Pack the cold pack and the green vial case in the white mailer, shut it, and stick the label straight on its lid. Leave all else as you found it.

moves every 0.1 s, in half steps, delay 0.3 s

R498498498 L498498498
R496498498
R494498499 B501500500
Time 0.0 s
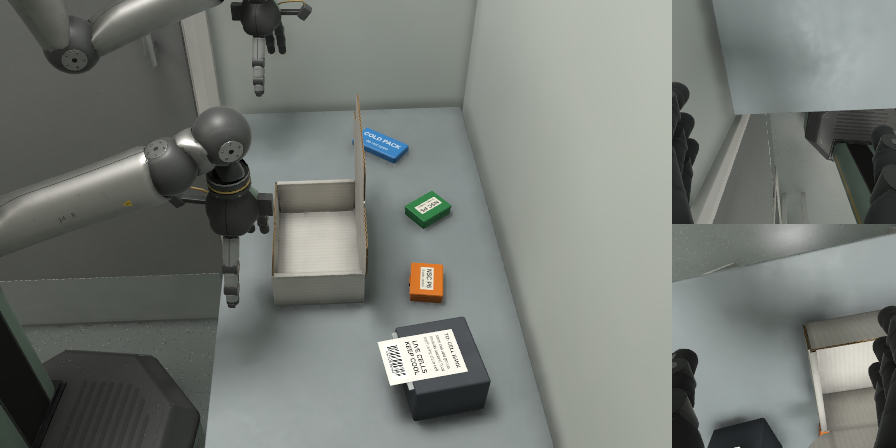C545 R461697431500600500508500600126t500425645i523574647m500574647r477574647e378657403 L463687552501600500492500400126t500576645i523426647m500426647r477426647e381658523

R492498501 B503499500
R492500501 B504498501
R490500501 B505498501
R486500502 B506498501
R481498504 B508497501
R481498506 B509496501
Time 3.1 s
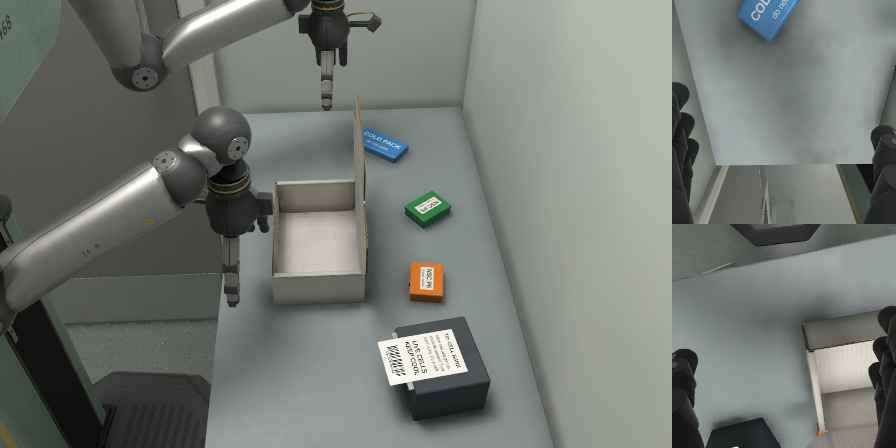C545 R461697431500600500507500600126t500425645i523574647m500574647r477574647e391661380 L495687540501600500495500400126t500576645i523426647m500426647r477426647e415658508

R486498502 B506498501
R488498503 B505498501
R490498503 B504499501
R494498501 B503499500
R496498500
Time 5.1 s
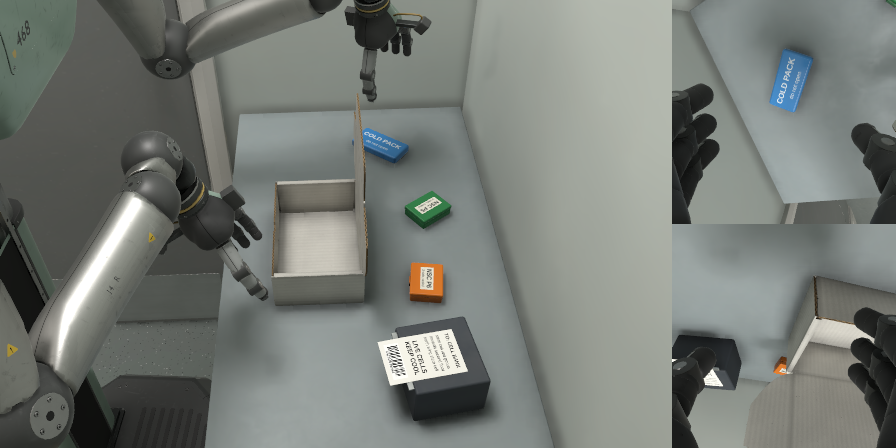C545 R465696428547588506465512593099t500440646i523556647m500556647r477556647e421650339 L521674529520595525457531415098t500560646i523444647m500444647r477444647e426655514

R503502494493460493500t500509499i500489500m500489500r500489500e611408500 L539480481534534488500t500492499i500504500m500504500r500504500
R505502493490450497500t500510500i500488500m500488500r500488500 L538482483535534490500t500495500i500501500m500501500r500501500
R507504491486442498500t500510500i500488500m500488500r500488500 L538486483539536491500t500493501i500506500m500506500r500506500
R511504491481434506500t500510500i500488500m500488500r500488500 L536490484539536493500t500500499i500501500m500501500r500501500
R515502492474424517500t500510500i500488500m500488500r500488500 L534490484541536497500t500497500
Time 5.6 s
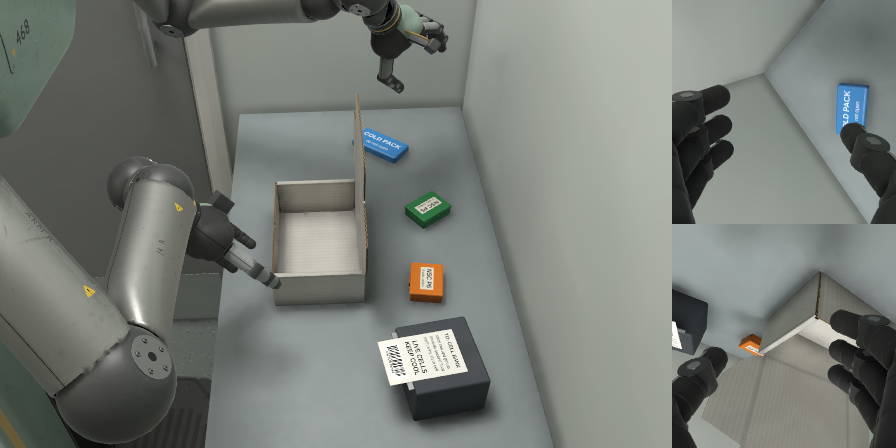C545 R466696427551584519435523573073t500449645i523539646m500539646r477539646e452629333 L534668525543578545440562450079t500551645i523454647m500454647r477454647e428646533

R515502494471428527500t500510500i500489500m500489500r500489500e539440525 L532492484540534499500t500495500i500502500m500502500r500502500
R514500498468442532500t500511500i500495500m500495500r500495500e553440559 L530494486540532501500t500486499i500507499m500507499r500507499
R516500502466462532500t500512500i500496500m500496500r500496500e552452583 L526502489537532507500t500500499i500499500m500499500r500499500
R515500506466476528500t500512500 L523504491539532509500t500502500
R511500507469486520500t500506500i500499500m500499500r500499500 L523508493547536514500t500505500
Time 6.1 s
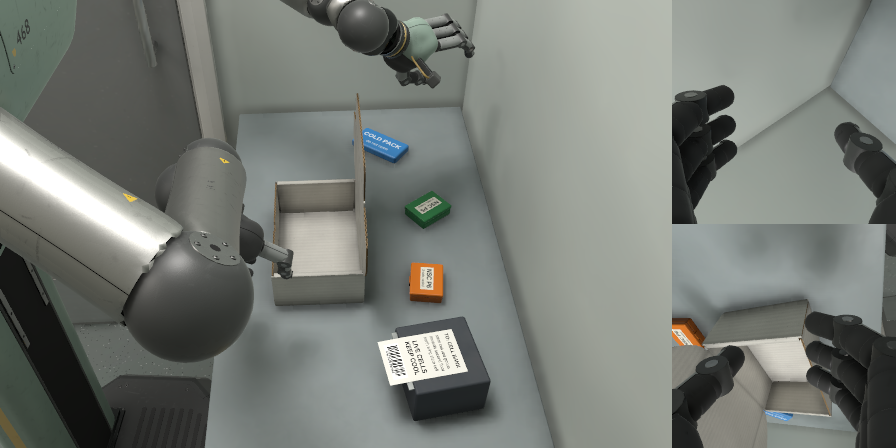C545 R469697425523594526403520515043t500462645i523523647m500523647r477523647e470604336 L545665521562556555434575499071t500546645i523457647m500457647r477457647e443623551

R509498505476494513500t500507498i500495499m500495499r500495499 L525512495556542523500
R506498503485498508500t500501500i500499500m500499500r500499500 L521520496560546534500
R502498500494500503500t500504500 L514526502563546544500
Rt500506499i500498500m500498500r500498500 L503536506558548553500
R498500498t500513496i500494498m500494498r500494498 L490544513549546558500e506484501
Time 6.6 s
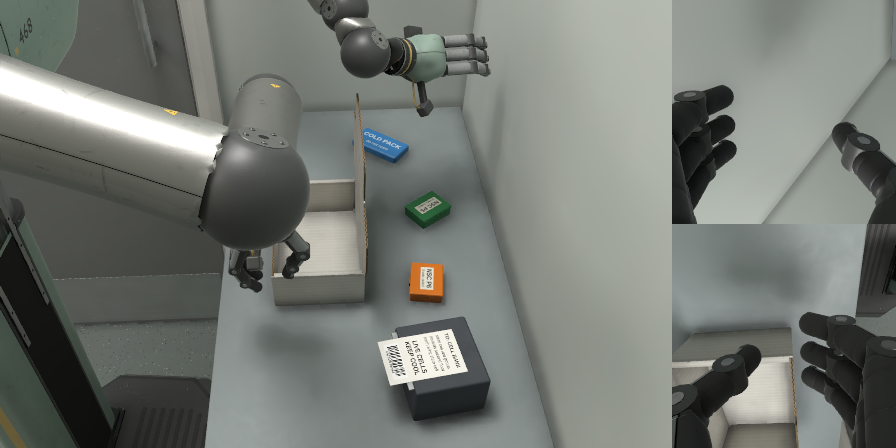C545 R473698426500600501400500495026t500475644i523518646m500518646r477518646e481595359 L554668520575541552434547558072t500546645i523456647m500456647r477456647e461599551

Rt500501500i500501500m500501500r500501500 L477548523542546566500e501484506
L466552528534548571500e499480508
Rt500496502 L458554531523550571500
L449558534515552574500
L439560539507554573500
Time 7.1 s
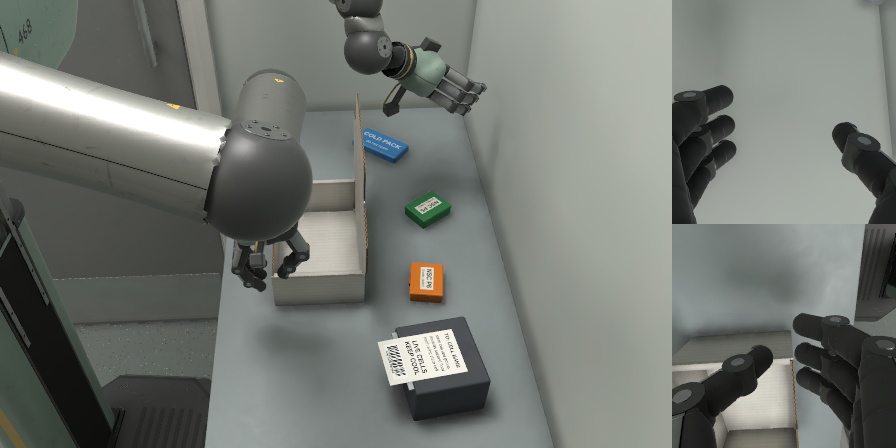C545 R473698426500600500400500496020t500481644i523518646m500518646r477518646e481595360 L551681525567562541463480591072t500546645i523456647m500456647r477456647e463593552

L433562540497554570500
L430560542490552565500
L433554536485546557500
L438548533484538548500
L446540526483530538500
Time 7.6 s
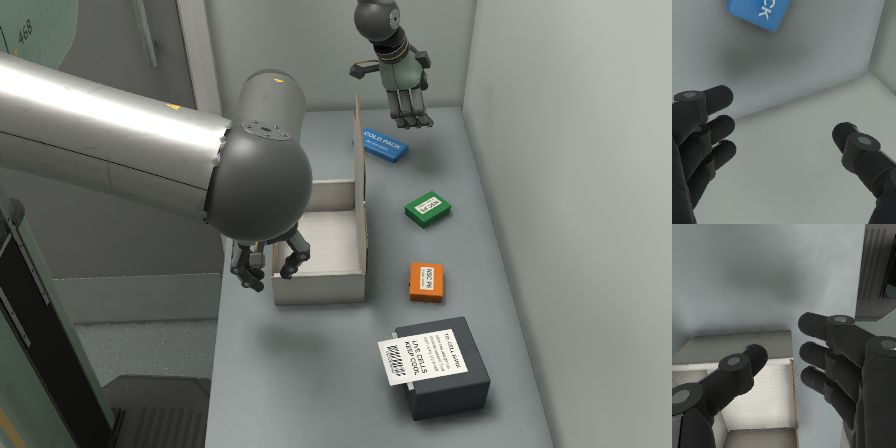C545 R473698426500600500400500496023t500479645i523519646m500519646r477519646e481595360 L536698534535592521524470592072t500546645i523456647m500456647r477456647e460589555

L460530517487522527500
L470520512490514517500
L481512506495508509500
hold
hold
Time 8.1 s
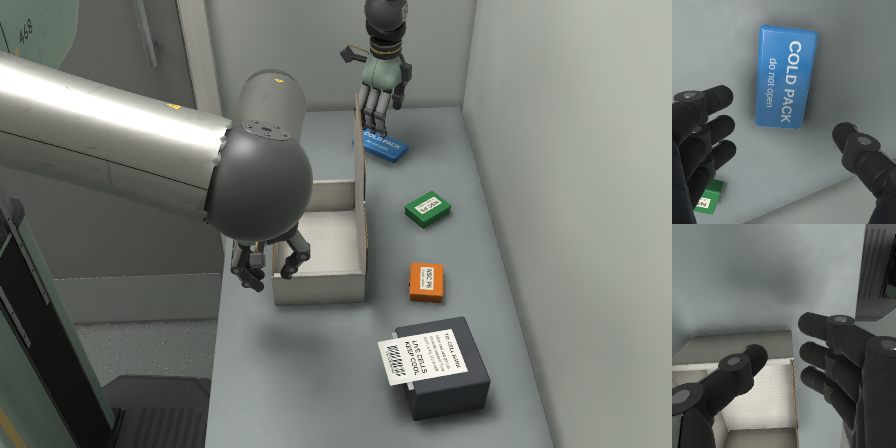C545 R473698426500600500400500496023t500478645i523519646m500519646r477519646e481595360 L521710542502600501558498582072t500546645i523456647m500456647r477456647e462592553

hold
hold
hold
R496498498 L496494498
hold
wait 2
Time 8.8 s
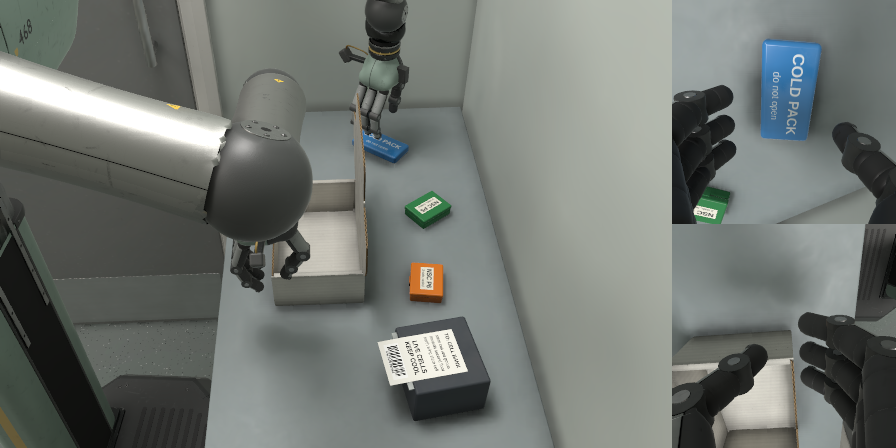C545 R473698426500600500400500496023t500478645i523519646m500519646r477519646e481595360 L520711542500600500559500581072t500546645i523456647m500456647r477456647e462592553

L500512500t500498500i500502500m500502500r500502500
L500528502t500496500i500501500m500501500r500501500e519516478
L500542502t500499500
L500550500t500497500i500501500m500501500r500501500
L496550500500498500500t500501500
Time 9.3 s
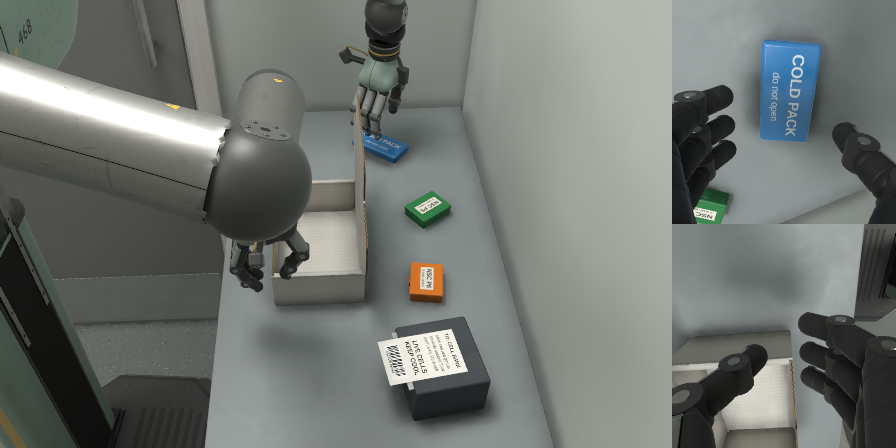C545 R473698426500600500400500496023t500478645i523519646m500519646r477519646e481595360 L520714543500600500559500581070t500545645i523456647m500456647r477456647e463593551

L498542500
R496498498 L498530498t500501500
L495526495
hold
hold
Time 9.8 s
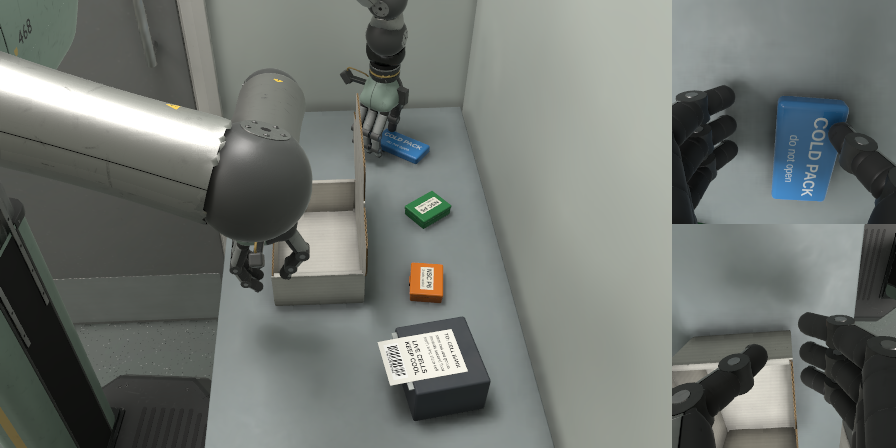C545 R472697425500600500400500496023t500478645i523519646m500519646r477519646e481595360 L521724544501600502558498582068t500543644i523457647m500457647r477457647e465600546

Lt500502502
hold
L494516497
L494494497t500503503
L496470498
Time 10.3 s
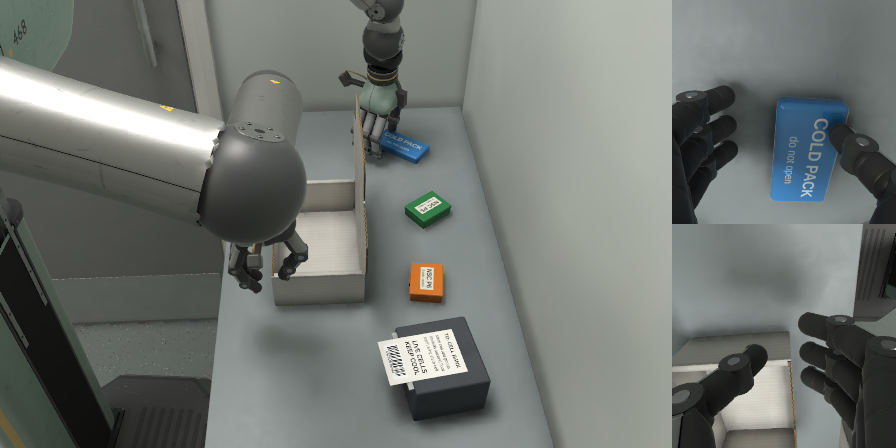C545 R472698425500600500400500496023t500478645i523519646m500519646r477519646e481595360 L521724543503600504557495582068t500543644i523457647m500457647r477457647e465601546

L498464502t500501501
L500470498t500499500
L513480494t500499499
L535486494t500499499
L547500496
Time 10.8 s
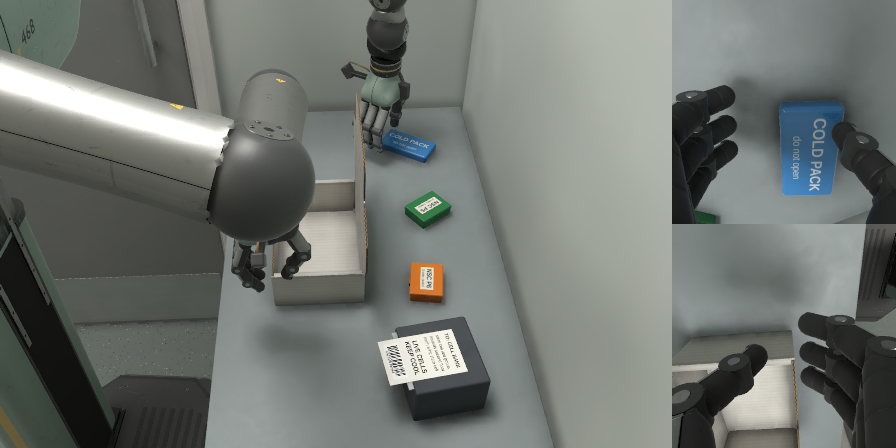C545 R473698426500600500400500496023t500478645i523519646m500519646r477519646e481595360 L521719543500600501558500581071t500545646i523457647m500457647r477457647e465597549

L545512495500498500500
L527520495500498500500
L506526499
L496528500
L494524497
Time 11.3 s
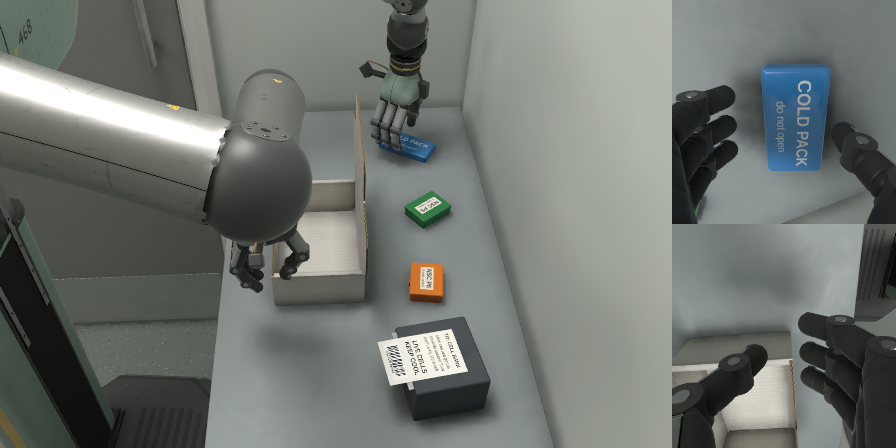C545 R473698426500600500400500496023t500478645i523519646m500519646r477519646e481595360 L532721542500600500558500582069t500544645i523457647m500457647r477457647e472602537

L496516498
L496510498
hold
hold
hold
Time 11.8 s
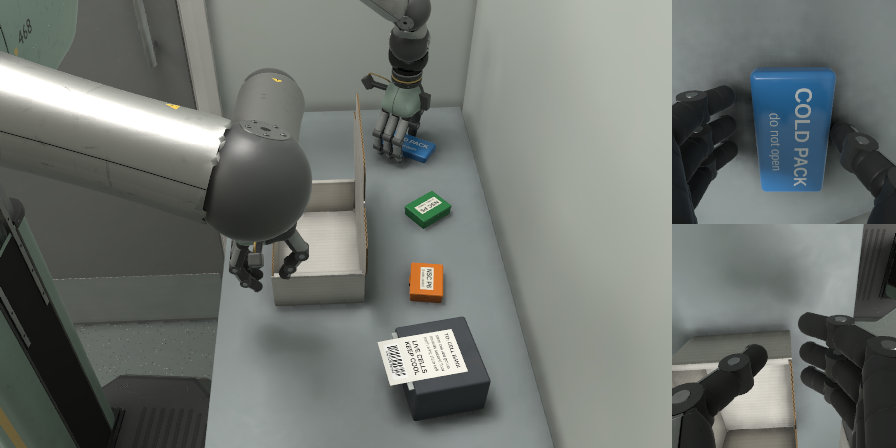C545 R473698426500600500400500496023t500478645i523519646m500519646r477519646e481595360 L532727543500600500558500582070t500544645i523457647m500457647r477457647e472608531

hold
hold
hold
L496496500
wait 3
Lt500497500i500503500m500503500r500503500
Lt500493500i500507500m500507500r500507500
Lt500490500i500510500m500510500r500510500
Lt500488500i500511500m500511500r500511500
Lt500488500i500512500m500512500r500512500
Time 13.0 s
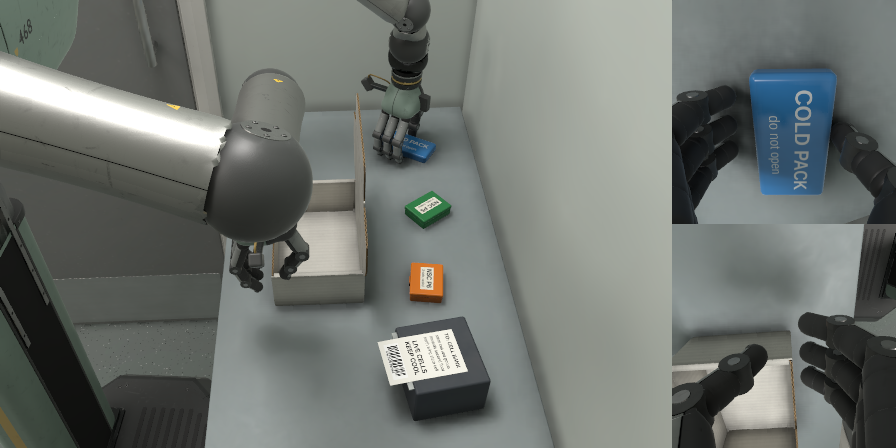C545 R473698426500600500400500496023t500478645i523519646m500519646r477519646e481595360 L532727543500600500558500582065t500543645i523460647m500460647r477460647e472608532

Lt500501500i500500499m500508500r500512500
Lt500496499i500502499m500502499r500501499
Lt500488498i500504499m500503499r500502499
Lt500480495i500508498m500505498r500503498
Lt500480495i500509498m500508498r500507498
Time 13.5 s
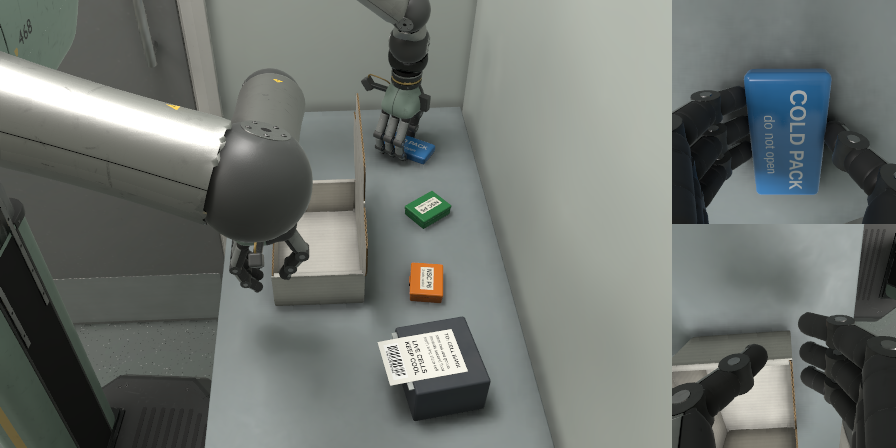C545 R473698426500600500400500496023t500478645i523519646m500519646r477519646e481595360 L532727543500600500558500582053t500539646i523466647m500469647r477471647e472608532

L490490497i500510498m500509498r500508498
L480476496502500502500t500483496m500510498r500509498
L459466493503498504500
L427464487507494507500
L404462480509492509500e466456566
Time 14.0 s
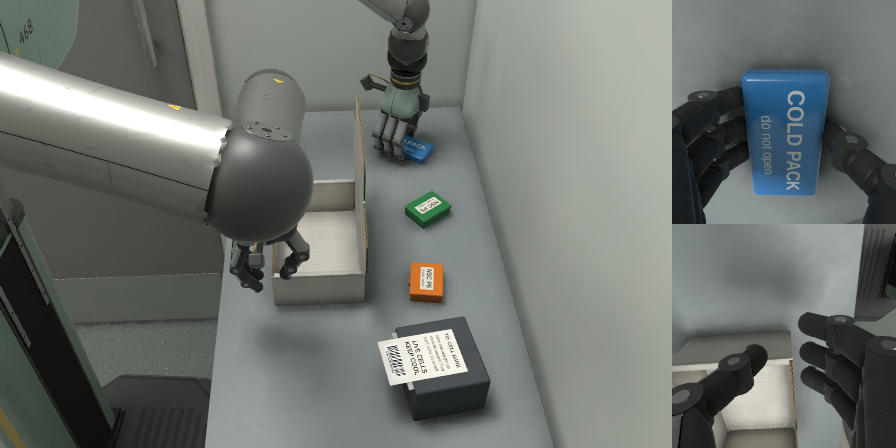C545 R473698426500600500400500496023t500478645i523519646m500519646r477519646e481595360 L530725543499600501557500582051t500536645i523465646m500467647r477469647e472605535

L395462469511488511500e467462552
L397460455511484511500e475474537
L404456442511480509500e481482526
L416452431511476507500e490488513
L427448419509474505500e502488502
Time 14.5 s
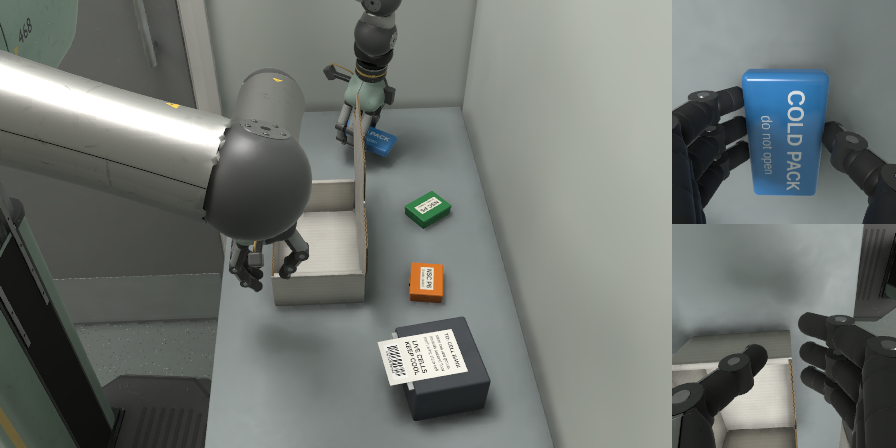C545 R473698426500600500400500496023t500478645i523519646m500519646r477519646e481595360 L505716536491599509549497587051t500536645i523465646m500467647r477469647e462594552

L445444409506472503500e513488492
L460444400504470500500
L475450392502470496500
L486458387499472494500e544486457
L494470384495474491500e547490449
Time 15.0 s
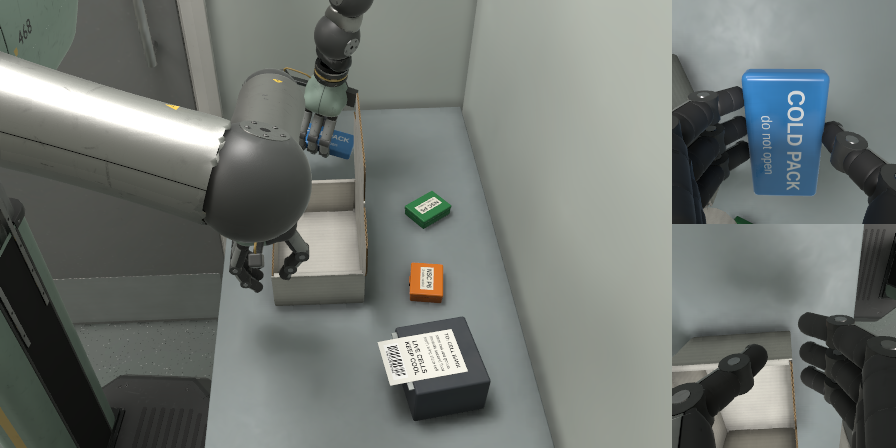C545 R473698426500600500400500496023t500478645i523519646m500519646r477519646e481595360 L488702514485598512526492596051t500536645i523465646m500467647r477469647e462591553

L502486383494476487500e541508447
L503514390492478487500e533528446
L503544398492482487500e527544443
L502568418491488489500
L501582444493494491500
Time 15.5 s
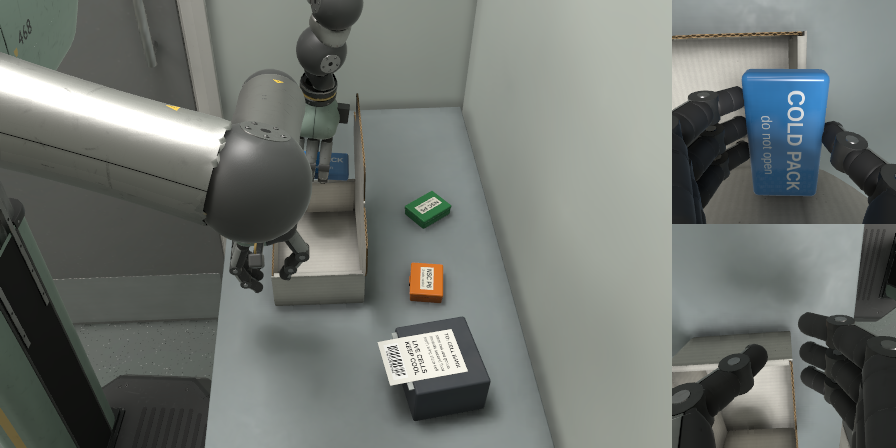C545 R473698426500600500400500496023t500478645i523519646m500519646r477519646e481595360 L487697486491599506504494600051t500536645i523465646m500467647r477469647e471590543

L500582470495498493500
L498574486497498496500
L497560494
L496544498
L498526498
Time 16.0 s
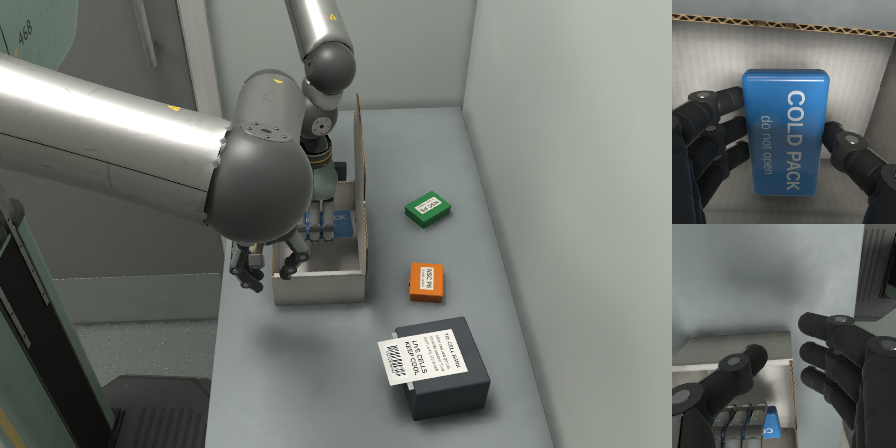C545 R473698426500600500400500496023t500478645i523519646m500519646r477519646e481595360 L489719469499600500495500600051t500536645i523465646m500467647r477469647e474607529

L498510500
hold
hold
L498498500
hold
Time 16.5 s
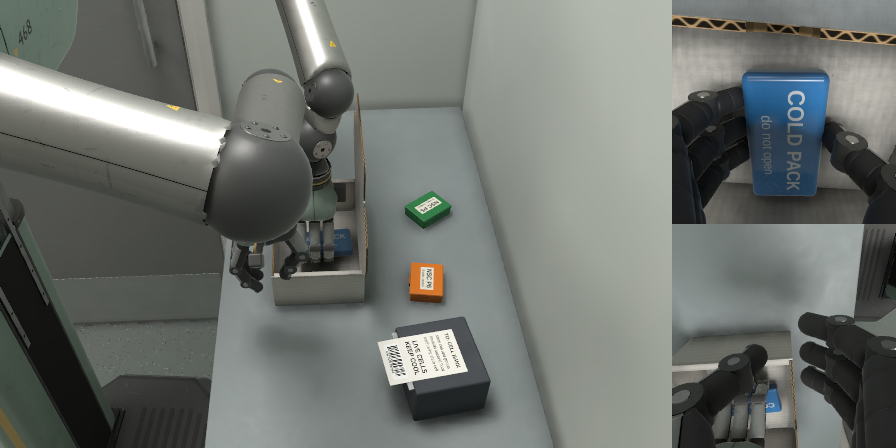C545 R473698426500600500400500496023t500478645i523519646m500519646r477519646e481595360 L489725469499600500495500600051t500536645i523465646m500467647r477469647e473611527

hold
L500500500
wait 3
Lt500491498i500506499m500505499r500505499
L498496500t500499500i500501500m500501500r500501500
L498494500t500501500i500499500m500499500r500499500
Lm500499500
L498494498t500500499i500499500m500499500r500499500
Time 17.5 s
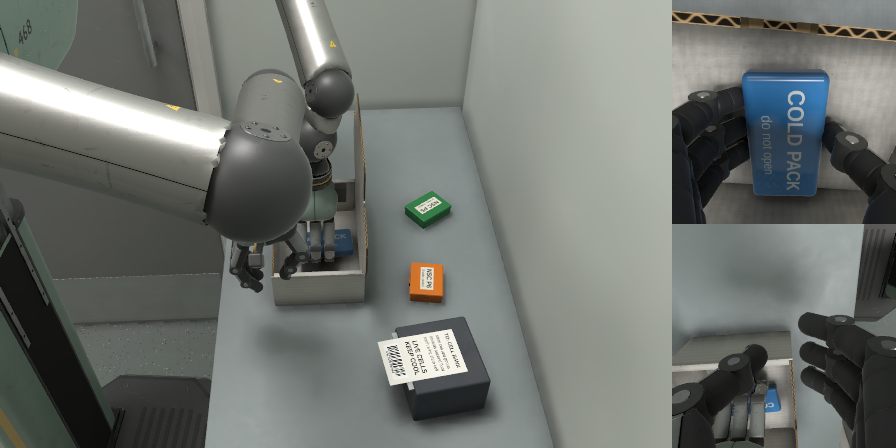C545 R473698426500600500400500496023t500478645i523519646m500519646r477519646e481595360 L489726469499600500495500600052t500536645i523465646m500467647r477469647e473611527

L498490500t500501500i500498500m500498500r500498500
L498470502t500504500i500495500m500495500r500495500
L500444504500502500500t500508500i500492500m500491500r500490500
L501412508498504500500t500510500i500489500m500489500r500488500
L503388512498506500500t500512500i500488500m500488500r500487500
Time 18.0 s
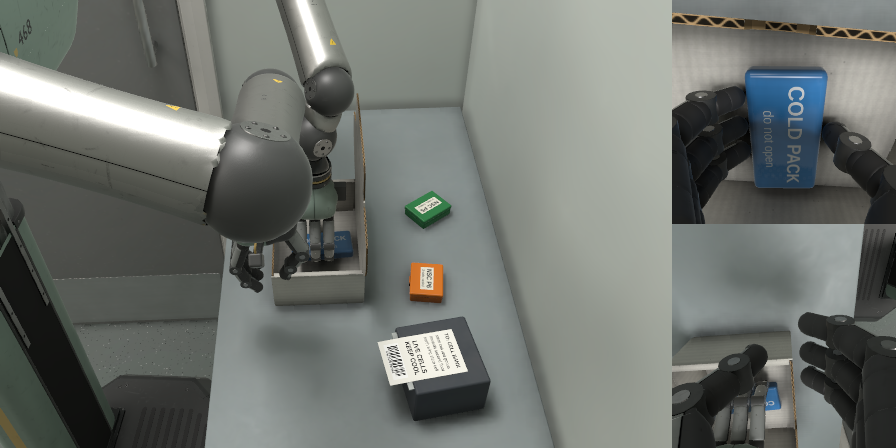C545 R473698426500600500400500496023t500478645i523519646m500519646r477519646e481595360 L489725469499600500495500600055t500538645i523464646m500465647r477467647e473610528

L504378519498508500500t500511500i500490500m500490500r500489500
L506374519498510500500t500507500i500494500e499424538
L509372521498510500500i500498500e502406531
L513372524496512501500e496400530
L517376524496514501500e488398531
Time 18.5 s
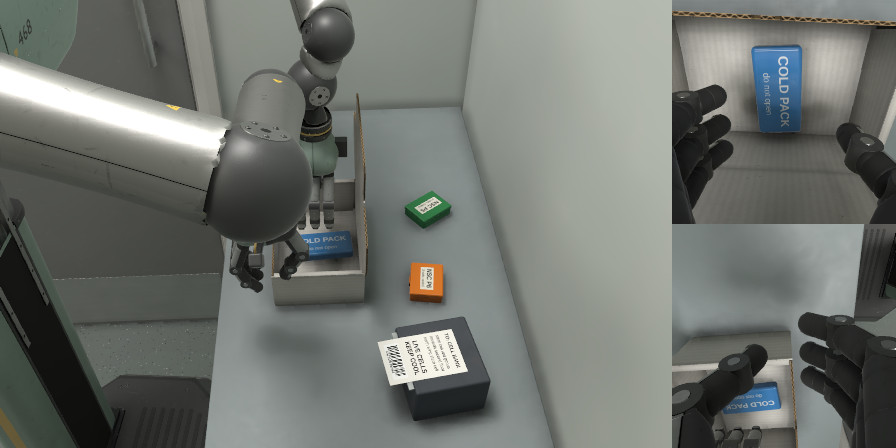C545 R473698426500600500400500496023t500478645i523519646m500519646r477519646e481595360 L490697473500600498501502600084t500552645i523449647m500450647r477450647e473593540

L525376527496516501500e483390524
L533378530496518501500e475388523
L542384531494520501500e469410522
L558402533492528499500e472428513
L578424536492534499500e486442498
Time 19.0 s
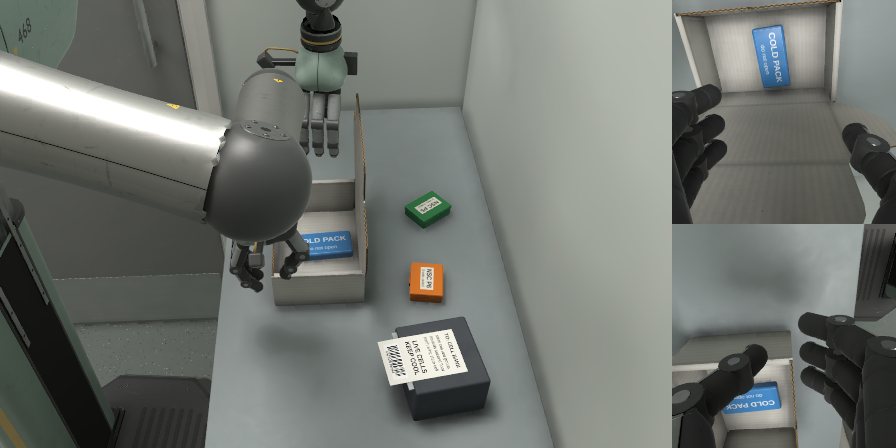C545 R473698426500600500400500496023t500478645i523519646m500519646r477519646e481595360 L495663480500600493514507599087t500553645i523448647m500448647r477448647e468564548

L591478533496538498500e513474477
L595532528499540496500e537512462
L586574519500536496500e548540457
L571598513502532496500
L556612507505528495500
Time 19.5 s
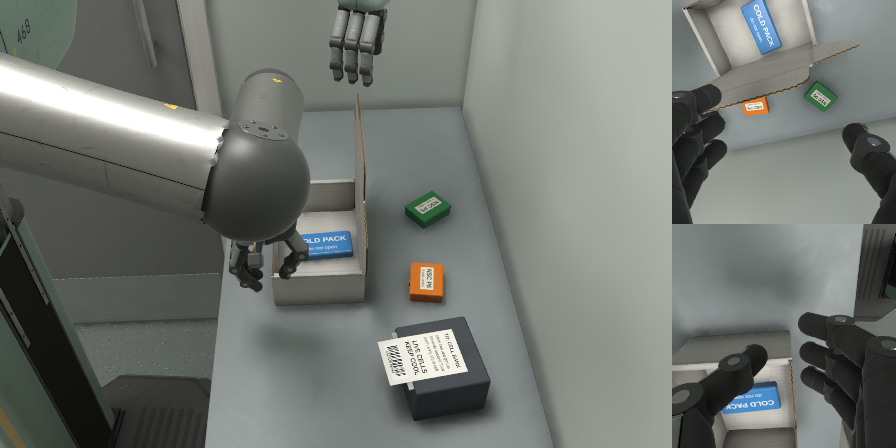C545 R473698426500600500400500496023t500478645i523519646m500519646r477519646e481595360 L515646489498599488543512590087t500554645i523448647m500448647r477448647e467554547

L546618504507526495500
L538622503509524495500
L532620498509520495500
L527618497509518495500
L521610496506516497500
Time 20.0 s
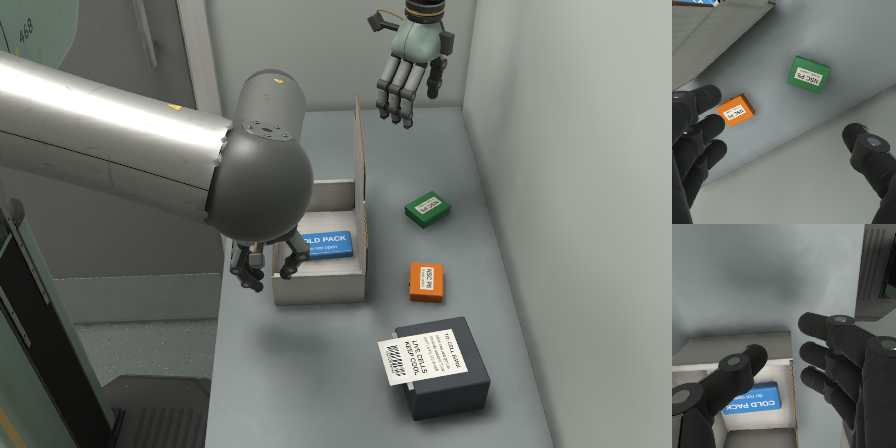C545 R473698426500600500400500496023t500478645i523519646m500519646r477519646e481595360 L533674493498600492566508574087t500554645i523448647m500448647r477448647e480569532

L514592498506512497500
L506576497504510497500
L502556498502506498500e502556464
L500538498502504498500e497548475
L498518498e498530486
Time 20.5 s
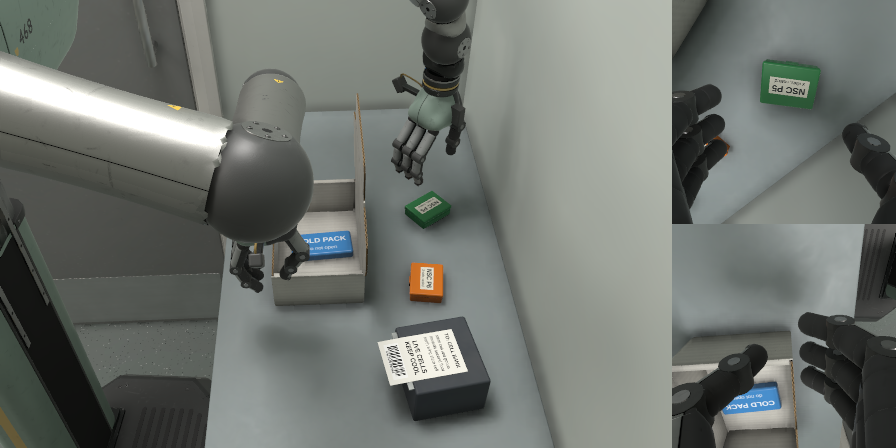C545 R473698426500600500400500496023t500478645i523519646m500519646r477519646e481595360 L541702494499600499577502564087t500554645i523448647m500448647r477448647e485587517

hold
L496498500
hold
hold
hold
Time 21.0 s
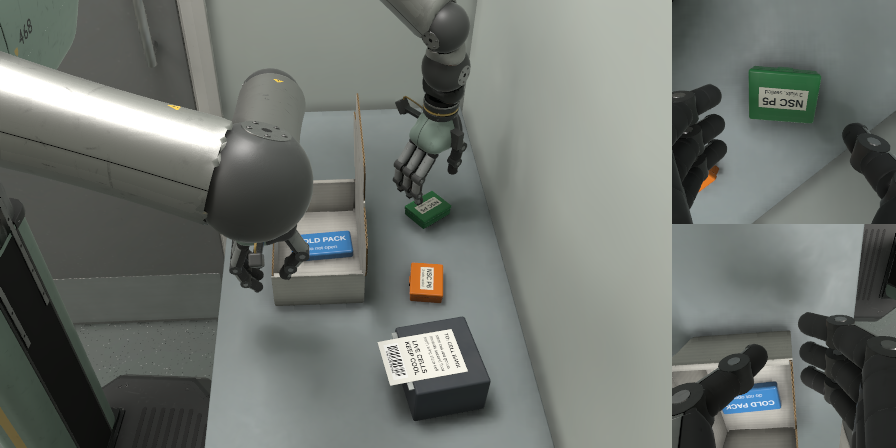C545 R473698426500600500400500496023t500478645i523519646m500519646r477519646e481595360 L542710494500600500579500562087t500554645i523448647m500448647r477448647e484593515

hold
L496496498
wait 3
L496512500t500498500
L496530500i500502500m500501500r500501500
L496546498t500499500
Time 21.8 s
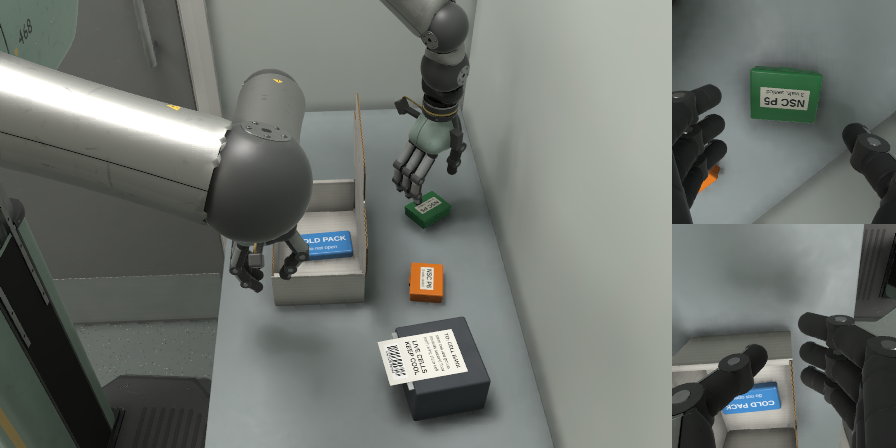C545 R473698426500600500400500496023t500478645i523519646m500519646r477519646e481595360 L541709493500600500579500562087t500554645i523448647m500448647r477448647e484593515

L498552498
L496552500
L496544500
L496530498
L496518498
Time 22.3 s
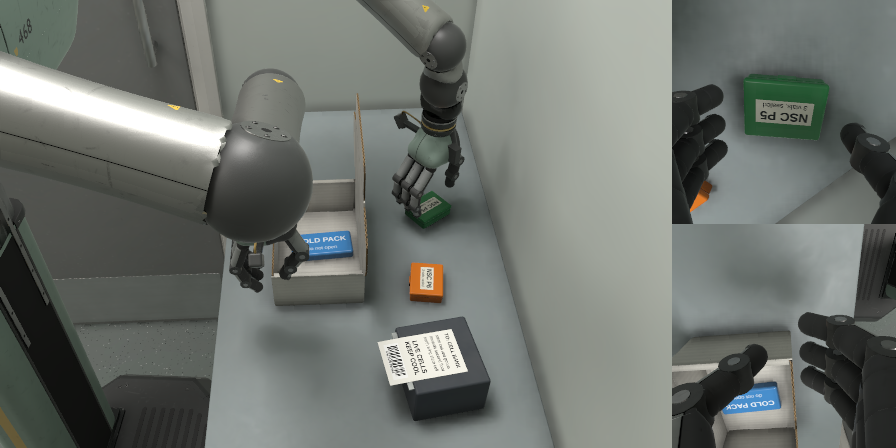C545 R473698426500600500400500496023t500478645i523519646m500519646r477519646e481595360 L541720493499600500579501562085t500552645i523449647m500449647r477449647e483603508

hold
L496500500
hold
hold
hold
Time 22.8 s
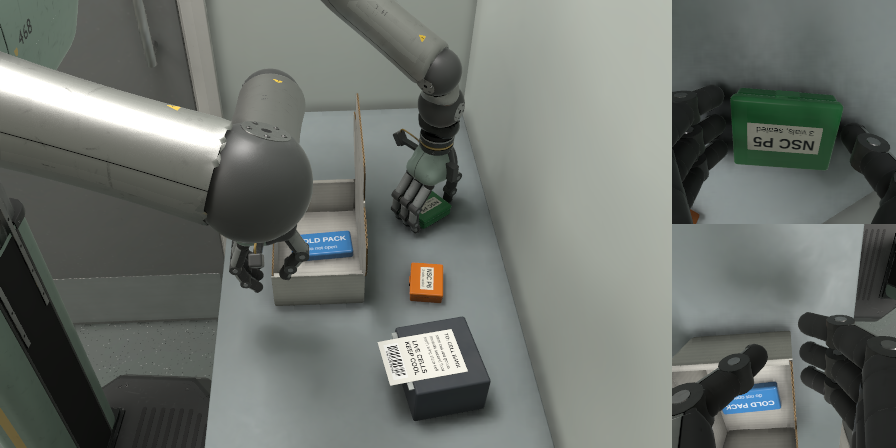C545 R473698426500600500400500496023t500478645i523519646m500519646r477519646e481595360 L542727493500600500579500562085t500552645i523449647m500449647r477449647e482608503

hold
Lt500498500i500503500m500502500r500503500
Lt500494500i500507500m500506500r500506500
Lt500491500i500510500m500509500r500509500
Lt500490500i500511500m500511500r500511500
Lt500492500i500512500m500511500r500512500
Lt500499500i500507500m500512500r500512500
Lt500502500i500501500m500500499r500500499
Lt500493499i500501499m500501499r500501499
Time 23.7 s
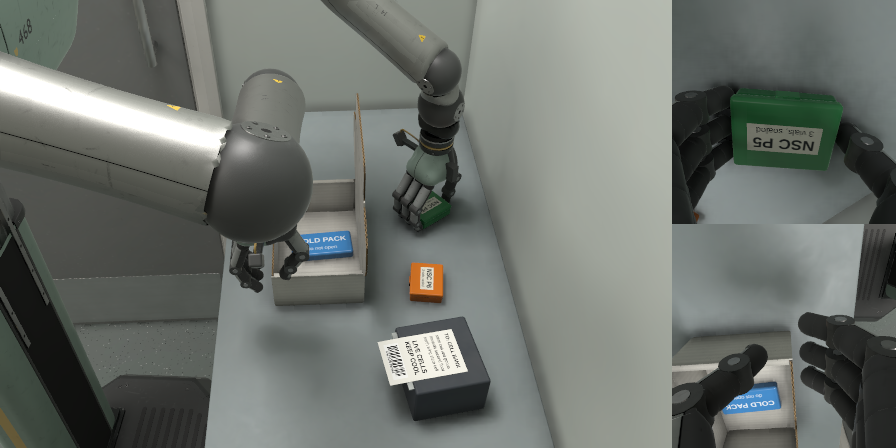C545 R473698426500600500400500496023t500478645i523519646m500519646r477519646e481595360 L542727493500600500579500562071t500545645i523458647m500457647r477457647e482608503

Lt500484499i500504499m500502499r500502499
Lt500483498i500506499m500505499r500505499
L496480500500498500500t500482498i500510499m500510499r500510499
L496448500i500511499m500511499r500512499
L496414500500496500500i500512499
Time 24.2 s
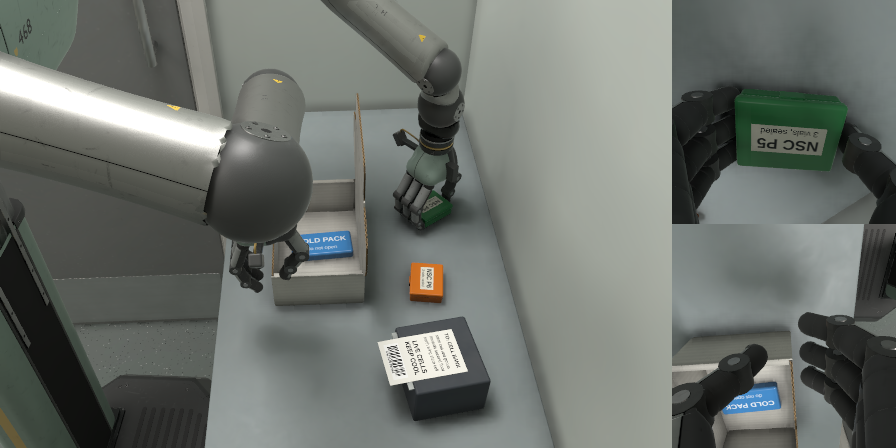C545 R473698426500600500400500496023t500478645i523519646m500519646r477519646e481595360 L542727493500600500579500562066t500545645i523461646m500460646r477460646e482608503

L492388499500494500500i500511499r500511499
L490374497500490500500
L486370496500486500500e500412550
L480370496500484502500
L474372495500480502500
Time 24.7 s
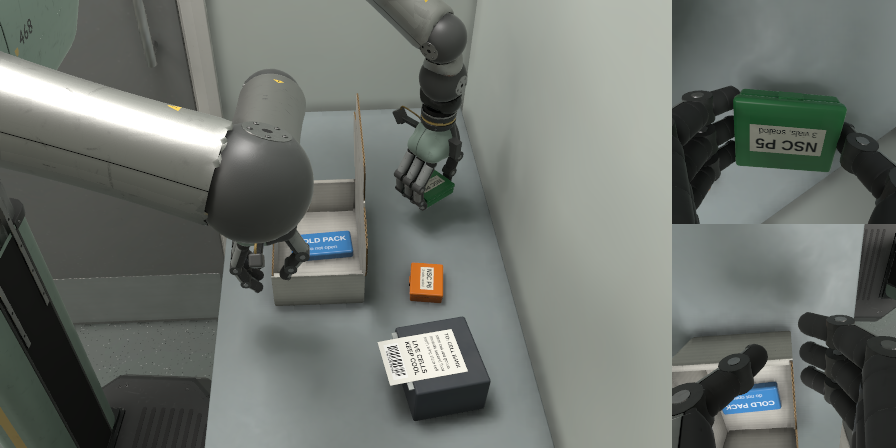C545 R473698426500600500400500496023t500478645i523519646m500519646r477519646e481595360 L541707493500600500576500565065t500544645i523461646m500461646r477461646e484590520

L467374492500476502500
L459378493500474502500
L449380490500470502500e478426530
L437386486500468502500e473410527
L424398483502466502500e469420524
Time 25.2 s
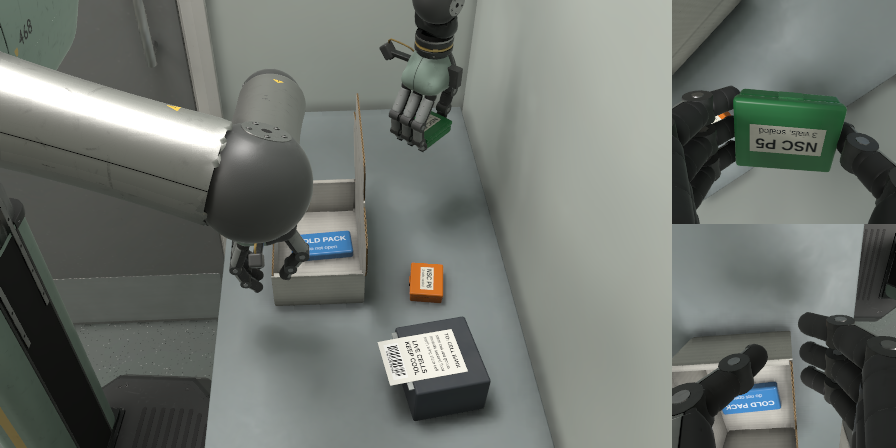C545 R473698426500600500400500496023t500478645i523519646m500519646r477519646e481595360 L535676492501600499565500576065t500544645i523461646m500461646r477461646e480573531

L410408479502464502500e465432526
L399434471500464502500e468440518
L388466464500464502500e476460511
L394510457501466504500e498492502
L414556449501468504500e524524483
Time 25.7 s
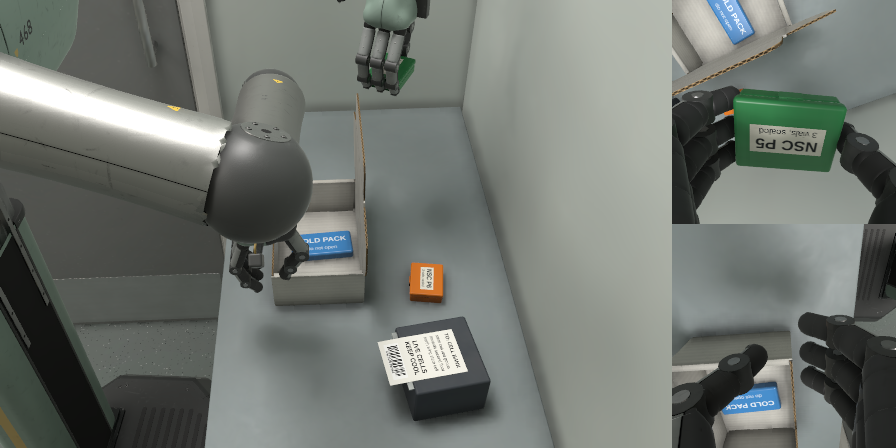C545 R473698426500600500400500496023t500478645i523519646m500519646r477519646e481595360 L514645487501600499536501593065t500544645i523461646m500461646r477461646e469549543

R500500498 L442592451500474502500e540548467
L465612457500480502500e545576465
L482620466500484500500e543586463
L491624473500486500500e537586460
L494622479500490500500e529582463
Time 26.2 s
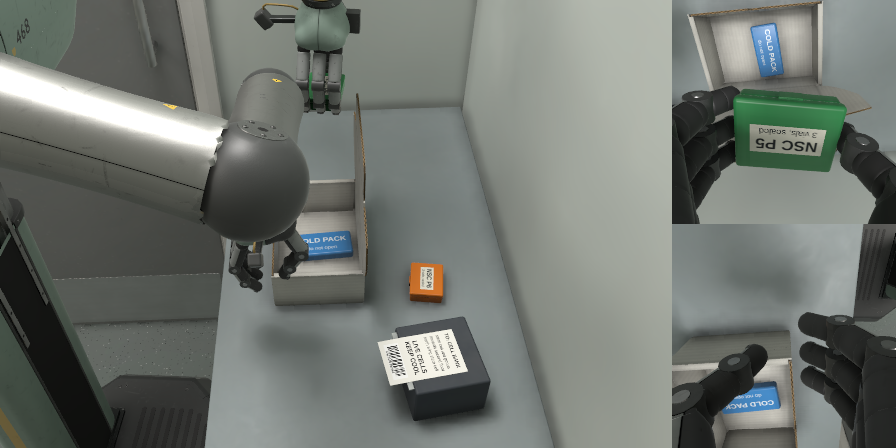C545 R473698426500600500400500496023t500478645i523519646m500519646r477519646e481595360 L493654477500600500510500600065t500544645i523461646m500461646r477461646e472552540

L496624483500492498500e521584464
L499620488500494498500e514582465
L499618492e508580469
L501604494500498498500e504568470
L498586498e499560476
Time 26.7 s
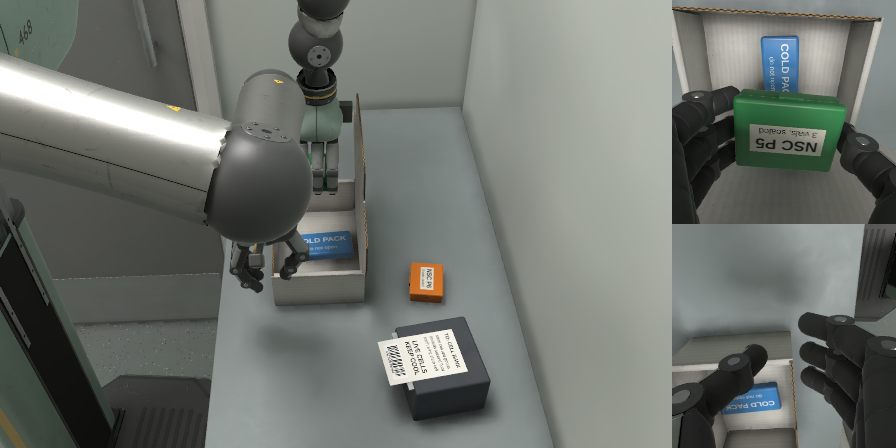C545 R473698426500600500400500496023t500478645i523519646m500519646r477519646e481595360 L491689470499600500497500600065t500544645i523461646m500461646r477461646e481575529

L498570498
L498556500498500500500e488552497
L498538500e488542501
L498514500
L498500498
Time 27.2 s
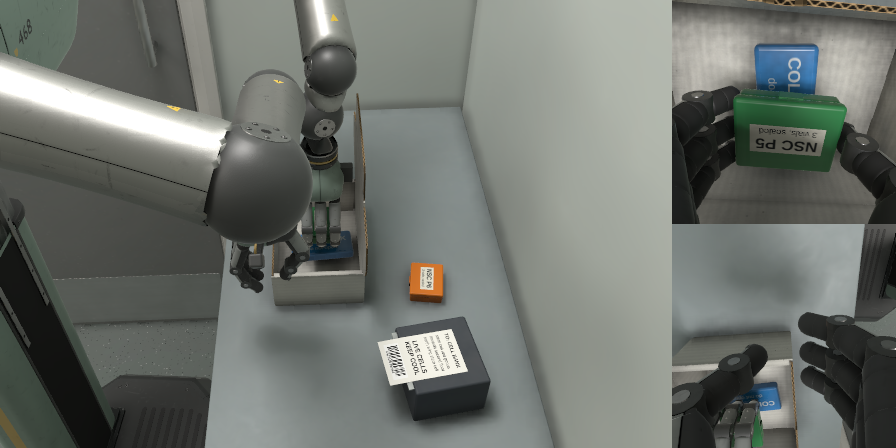C545 R473698426500600500400500496023t500478645i523519646m500519646r477519646e481595360 L492716469500600501495499600065t500544645i523461646m500461646r477461646e482594522

hold
hold
L498496500t500492500i500505500m500505500r500505500
Lt500501500i500501500m500501500r500501500
L498494500i500499500m500499500r500499500
hold
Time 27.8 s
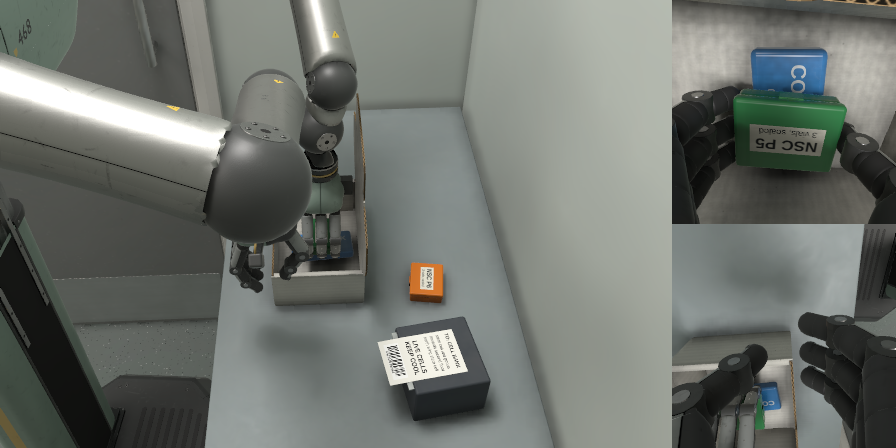C545 R473698426500600500400500496023t500478645i523519646m500519646r477519646e481595360 L491721469500600500495500600065t500544645i523461646m500461646r477461646e480599522

L498494498t500499500i500499500m500499500r500499500
Lt500501500i500498500m500498500r500498500
L498496500t500504500i500494500m500494500r500494500
L498494502t500509500i500489500m500490500r500490500
L491476505500510500500t500509500i500490500m500490500r500490500
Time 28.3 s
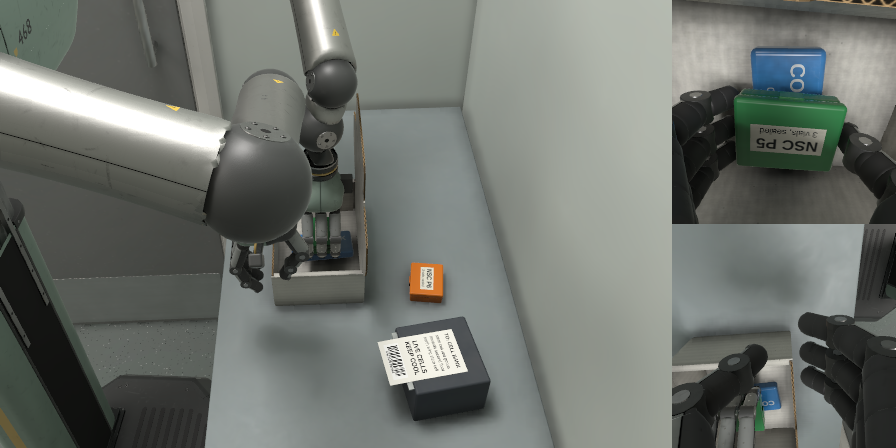C545 R473698426500600500400500496023t500478645i523519646m500519646r477519646e481595360 L491720469500600500495500600069t500547645i523460647m500460647r477459646e481598522

L484452512500524500500t500505500
L477422525500546502500t500501500r500497500
L471398537498566502500
L476386549498576502500e475422570
L487388557500576502500e467424571
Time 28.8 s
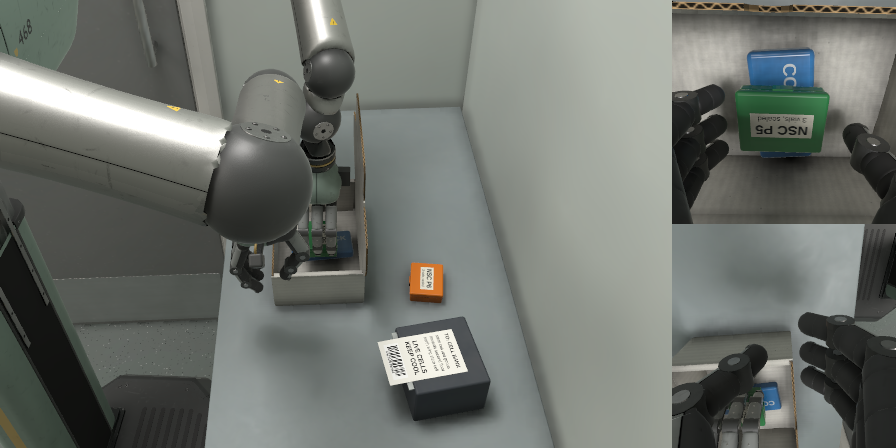C545 R473698426500600500400500496023t500478645i523519646m500519646r477519646e481595360 L490715470500600500504500600087t500554645i523449647m500449647r477449647e480594525

L503390561500576502500
L516394564500572500500
L534404569500568500500
L552414573502562500500
L569434575502554500500
